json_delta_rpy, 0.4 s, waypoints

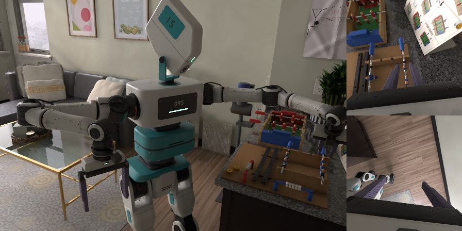R 287 -389 78, 0 0 -100, 0 -100 0, 128. L 543 524 118, -24 47 -85, 89 46 0, 34. Base. Camera 1029 -631 655, -78 53 -34, 56 83 2

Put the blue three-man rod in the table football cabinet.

{"right": {"position": {"x": -0.2, "y": -0.3, "z": -0.2}}, "left": {"position": {"x": -5.0, "y": 10.5, "z": -50.5}, "rotation": {"roll": -0.1, "pitch": -0.5, "yaw": 0.0}}}
